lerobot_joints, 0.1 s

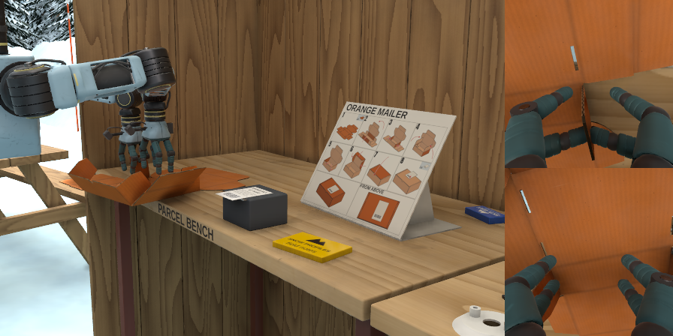R joints 99 5 -108 77 103 -76 -20, 478 35 934, 1 0 -100, 2 100 0, 81, tips 18 -48 131, 19 48 131, -19 48 131, -19 -48 131. L joints 85 49 -95 101 84 -81 -38, 482 205 901, 2 0 -100, 1 100 0, 45, tips 18 34 131, 19 -28 131, -19 -7 102, -19 7 102. Torso joints 699. Base. Camera -294 -1544 1289, 56 80 -20, 82 -58 0
{"right_j1.pos": 99.1, "right_j2.pos": 4.7, "right_j3.pos": -107.5, "right_j4.pos": 76.8, "right_j5.pos": 102.7, "right_j6.pos": -75.8, "right_j7.pos": -20.0, "right_grip.pos": 72, "right_thumb_x.pos": 18.3, "right_thumb_y.pos": -48.3, "right_thumb_z.pos": 131.0, "right_index_x.pos": 18.6, "right_index_y.pos": 48.4, "right_index_z.pos": 130.8, "right_middle_x.pos": -18.6, "right_middle_y.pos": 47.7, "right_middle_z.pos": 130.7, "right_ring_x.pos": -18.6, "right_ring_y.pos": -48.4, "right_ring_z.pos": 131.0, "left_j1.pos": 85.0, "left_j2.pos": 49.5, "left_j3.pos": -95.2, "left_j4.pos": 101.1, "left_j5.pos": 84.2, "left_j6.pos": -80.8, "left_j7.pos": -38.2, "left_grip.pos": 41, "left_thumb_x.pos": 18.4, "left_thumb_y.pos": 33.8, "left_thumb_z.pos": 131.2, "left_index_x.pos": 18.6, "left_index_y.pos": -27.8, "left_index_z.pos": 130.8, "left_middle_x.pos": -18.6, "left_middle_y.pos": -6.5, "left_middle_z.pos": 102.1, "left_ring_x.pos": -18.6, "left_ring_y.pos": 6.9, "left_ring_z.pos": 102.1, "t1.pos": 698.9, "forward.pos": 0.0, "left.pos": 0.0, "turn_left.pos": 0.0}

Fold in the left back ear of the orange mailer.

{"right_j1.pos": 102.1, "right_j2.pos": 5.4, "right_j3.pos": -105.4, "right_j4.pos": 77.4, "right_j5.pos": 105.1, "right_j6.pos": -79.1, "right_j7.pos": -20.2, "right_grip.pos": 73, "right_thumb_x.pos": 18.3, "right_thumb_y.pos": -48.1, "right_thumb_z.pos": 131.0, "right_index_x.pos": 18.6, "right_index_y.pos": 48.3, "right_index_z.pos": 131.1, "right_middle_x.pos": -18.6, "right_middle_y.pos": 47.7, "right_middle_z.pos": 130.8, "right_ring_x.pos": -18.6, "right_ring_y.pos": -49.1, "right_ring_z.pos": 130.9, "left_j1.pos": 83.8, "left_j2.pos": 49.1, "left_j3.pos": -96.2, "left_j4.pos": 100.5, "left_j5.pos": 83.9, "left_j6.pos": -80.1, "left_j7.pos": -38.5, "left_grip.pos": 41, "left_thumb_x.pos": 18.5, "left_thumb_y.pos": 33.3, "left_thumb_z.pos": 130.8, "left_index_x.pos": 18.6, "left_index_y.pos": -28.2, "left_index_z.pos": 131.2, "left_middle_x.pos": -18.6, "left_middle_y.pos": 2.5, "left_middle_z.pos": 98.7, "left_ring_x.pos": -18.6, "left_ring_y.pos": -2.2, "left_ring_z.pos": 98.8, "t1.pos": 697.1, "forward.pos": -0.2, "left.pos": 0.0, "turn_left.pos": 0.0}
